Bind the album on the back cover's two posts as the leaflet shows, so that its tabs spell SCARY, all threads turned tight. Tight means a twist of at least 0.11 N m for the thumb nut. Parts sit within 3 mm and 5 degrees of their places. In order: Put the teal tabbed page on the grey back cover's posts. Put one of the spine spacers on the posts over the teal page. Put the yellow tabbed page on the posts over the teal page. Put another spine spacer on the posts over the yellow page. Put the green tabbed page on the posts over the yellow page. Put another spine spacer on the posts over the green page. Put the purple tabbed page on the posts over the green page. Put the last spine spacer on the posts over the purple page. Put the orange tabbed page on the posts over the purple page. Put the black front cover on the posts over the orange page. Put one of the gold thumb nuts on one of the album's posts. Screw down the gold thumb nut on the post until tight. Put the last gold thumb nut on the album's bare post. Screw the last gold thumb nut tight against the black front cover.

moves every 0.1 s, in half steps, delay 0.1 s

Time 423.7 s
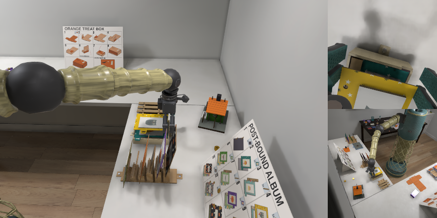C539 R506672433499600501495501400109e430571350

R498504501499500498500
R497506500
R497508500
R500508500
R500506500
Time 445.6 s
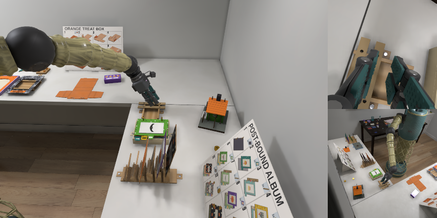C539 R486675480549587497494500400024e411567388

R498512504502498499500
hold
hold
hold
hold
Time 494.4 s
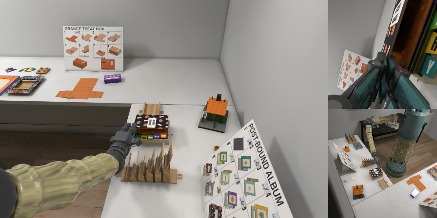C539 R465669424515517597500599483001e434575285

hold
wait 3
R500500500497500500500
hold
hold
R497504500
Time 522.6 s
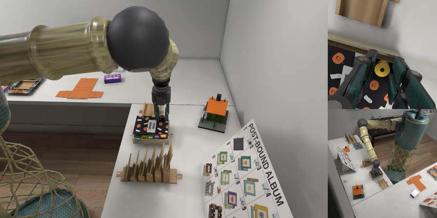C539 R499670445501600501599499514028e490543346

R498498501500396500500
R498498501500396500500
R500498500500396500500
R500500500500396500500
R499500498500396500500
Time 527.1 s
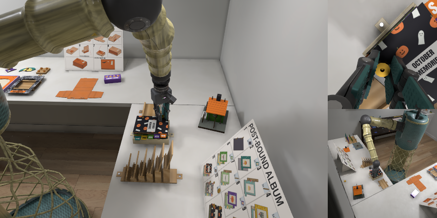C539 R498670445500600501414501449022e487529359

R500500500500398500506e508530469
R498500501500394500500
R498500501500394500500
R500498500502396499500
R500498500502396499500
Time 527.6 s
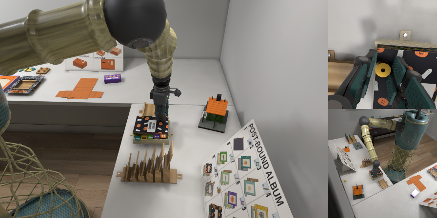C539 R499670445500600501493501400028e488535353

R497500500500396500500
R498500501500396500500
R498500501500396500500
R500500500500396500500
R500498500500396500500
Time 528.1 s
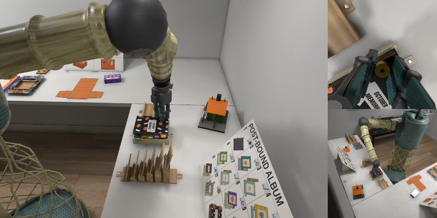C539 R499670445500600501578500437028e489538351

R498498501500396500500
R497498500500396500500
R497500500500396500500
R498500501500396500500
R500500500500396500500
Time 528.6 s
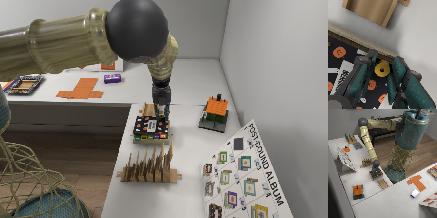C539 R498670445500600501596500529028e489540349

R500500500500396500500
R500500500500396500500
R498498501500396500500
R498498501500396500500e501510489
R498498501500396500500
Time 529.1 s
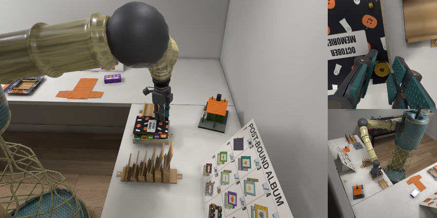C539 R499670445500600501531499595028e490542347

R499500498500396500500
R498500501500396500500
R498500501500394500500
R498498501500394500500
R500498500500400500500
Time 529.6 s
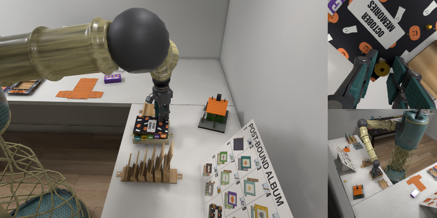C539 R499670445500600501439500579028e490544346

R500500500500432500500
R500500500500472500500
hold
hold
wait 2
R498500501500542500491
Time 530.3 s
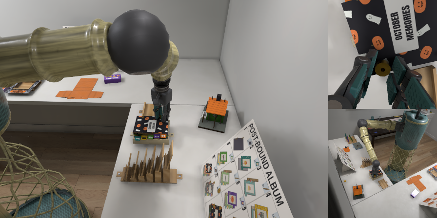C539 R499670445500600501418500557028e490544345

R498500501500586500500
R498498501500602500500e500498500
R500498503499604498500
R498498501499604498500
R498498501502604499497
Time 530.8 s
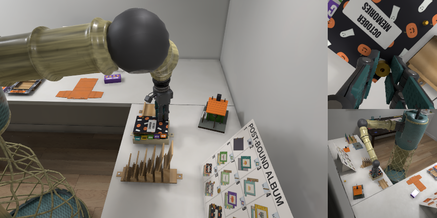C539 R499670445500600500482500598021e490543347

R498498501502604499500
R498500501500606500497
R501500502500606500500
R500500500500604500500
R498498501500604500506e500498500
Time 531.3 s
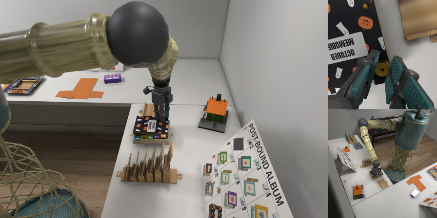C539 R499670445500600501571499571021e489541348

R500500503500606500500
R500500503500606500500
R500498500500604500500
R500498500502604499500
R498500501502606499500e492460531
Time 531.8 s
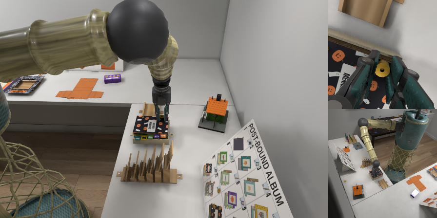C539 R499670445500600501598500482022e489539349

R498500501499606498500e485430563
R501498502497604500500e486440560
R500498503499604498500
R500498500502604499500
R502498499500606500500
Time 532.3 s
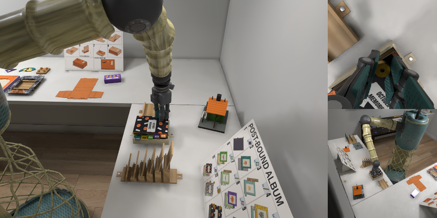C539 R498670445501600501541500409022e486527361

R500498500500608500500
R501498502499608498500
R501498502499610498500
R501498502500610500500e486468541
R501498502500610500500
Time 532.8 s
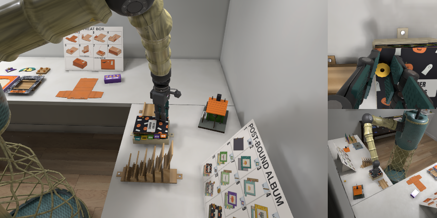C539 R498670445500600501445501416022e484520369

R501498502499608498500
R501500502499538498500
R501500502500450500510
R500500500500400500506
R502500499502390499500
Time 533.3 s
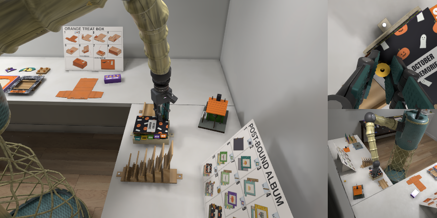C539 R499670445500600500426500433027e483520370

R497500500500390500500
R497498503500390500500
R498498501500392500500
R499500498500394500500
R500500500501396502500
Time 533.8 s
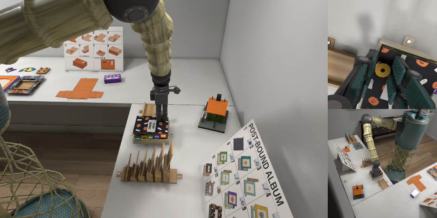C539 R499670445501600500518500402028e486527361

R498500501500396500500
R498500501500396500500e508528472
R497500503500396500500
R500500500500396500500
R500500500500396500500
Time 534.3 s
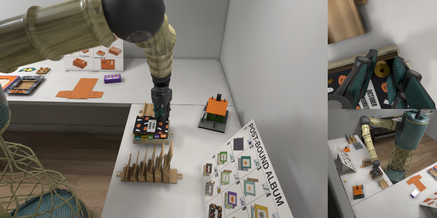C539 R499670445501600501591500459028e488533355

R498500501500396500500
R497498500500396500500
R497498500500396500500
R498500501500396500500
R500500500500396500500
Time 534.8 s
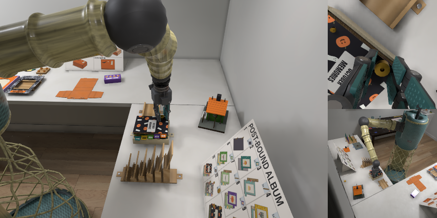C539 R499670445501600501585499552028e489537351

R500500500500396500500
R498498501500396500500
R498498501500396500500
R498500501500396500500
R500500500500396500500
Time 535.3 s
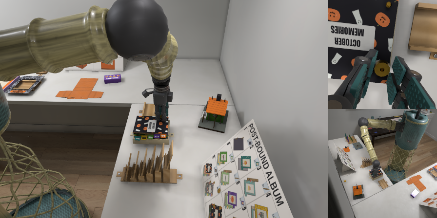C539 R499670445500600501506499600028e489540349

R500500500500396500500
R498500501500396500500
R497500500500396500500
R500498500500422500500
R500498500500464500500
